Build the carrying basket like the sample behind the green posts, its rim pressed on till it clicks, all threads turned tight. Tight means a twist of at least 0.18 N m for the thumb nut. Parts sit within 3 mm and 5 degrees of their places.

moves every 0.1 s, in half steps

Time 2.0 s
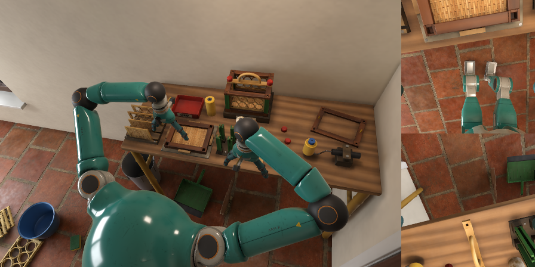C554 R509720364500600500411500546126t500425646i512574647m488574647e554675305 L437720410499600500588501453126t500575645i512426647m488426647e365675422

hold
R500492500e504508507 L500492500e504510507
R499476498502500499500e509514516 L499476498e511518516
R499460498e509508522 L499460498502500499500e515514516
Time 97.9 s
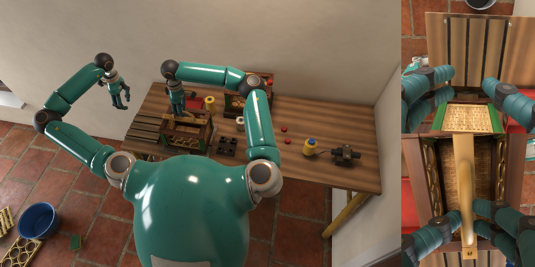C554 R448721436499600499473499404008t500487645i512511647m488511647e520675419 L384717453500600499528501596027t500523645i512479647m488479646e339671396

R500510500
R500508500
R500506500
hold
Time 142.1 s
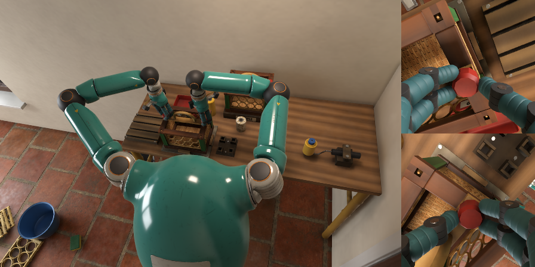C554 R470731431500600500532500405019t500483645i512519646m488518647e543685417 L426731443500600499433500574019t500518645i512483647m488481646e357668416

R502500500502616500500 L502500500500618500500
R502500500502616500500i500497499 L502500500500618500500
R502500500500618500500 L502500500500618500500e498506502
R502500498500618500500 L502500498500618498500
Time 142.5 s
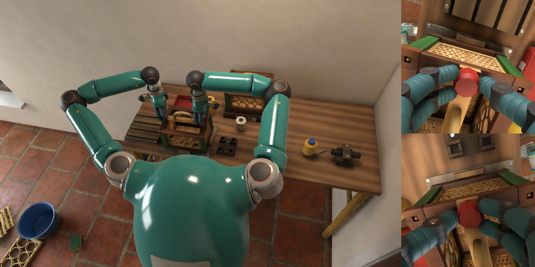C554 R470731431501600500449500414019t500482645i512518646m488517646e543683417 L426731443499600499514501599019t500518646i512483647m488482647e357671417

R500500498502618500500e503480496 L502500498500618498500
R500500498502616500500 L502500498500618500500
R500498498502616500500 L500500498502618500500t500492497i500505498e500508502
R500500498502618502500 L501500496500618500500i500506498m500505498
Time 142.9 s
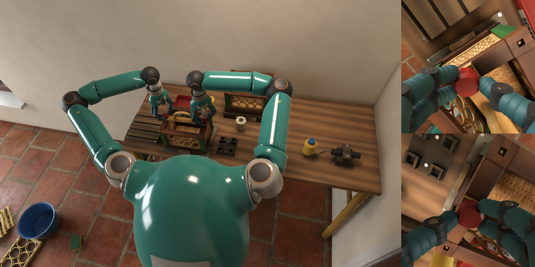C554 R471731431501600500401501484019t500482645i512518646m488517646e544679416 L426731443500600500585501553019t500519646i512483647m488482647e357673417

R498500498502618502500 L501500496500618500500t500491497
R498500498500618500500e498484498 L501502496500618500500e497504504
R498500498500618500500 L499500496500620500500
R496500497502618500500t500507498 L499500496500620500500i500507498
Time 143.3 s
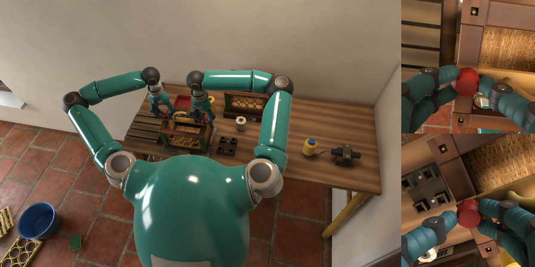C554 R471731431501600500424501565019t500482645i512518646m488517646e544676415 L427731443499600500595500469019t500518646i512483647m488482646e357674418

R496500499502618500500t500506499m500497500e499480496 L498502498500618500500
R496500499502616500500 L496500497500616500500
R496500499502616500500t500507498m500496499 L496500497500618500500e496506499
R496500501502616502500t500508497i500497499m500495498 L496500497500618500500
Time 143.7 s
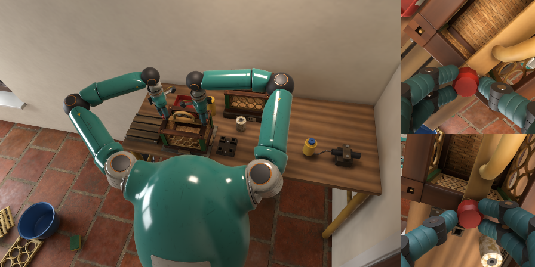C554 R470731430501600500500500600019t500482645i512518646m488517647e543672415 L426731442499600500537500407019t500518645i512483647m488482646e356677418

R496500501502618502500t500508497i500496499m500494498 L496500499500618500500
R496500501502618500500e495478495 L496502499498618500500e496508499
R497500504502618500500 L496502501500618500500
R497500504502614500500 L496502501500614500500
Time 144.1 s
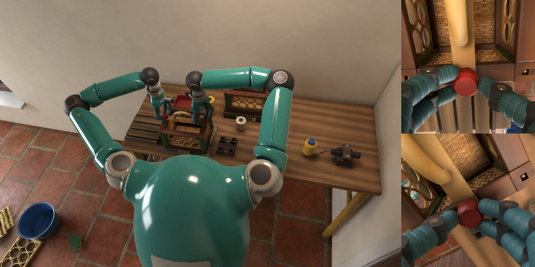C554 R470731430501600500576499564018t500482645i512518646m488517647e543668413 L426731442500600500453500412019t500518645i512483647m488482646e356679418

R497500504500598500500e495480495 L498500502500598500500
R497500504500576500500 L498500502500576500500
R499500504502544500500 L498500500500544500500
R500500502 L498500500500516500500
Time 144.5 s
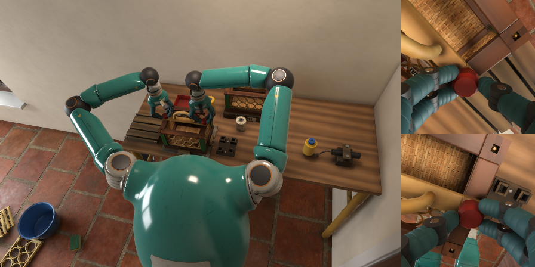C554 R470731431501600500599499514018t500483645i512518646m488518647e542665413 L426731442500600500413500451018t500517645i512483647m488481646e356680418

hold
hold
R499500504t500504499i500498500m500496499 Lt500496499i500504499m500503500
R497498504500494502500t500499500i500499500m500499500 L498498500500494500500t500501500i500501500m500501500
R497494504500468502500t500498500i500501500m500501500 L498494500500470500500t500502500i500499500m500499500
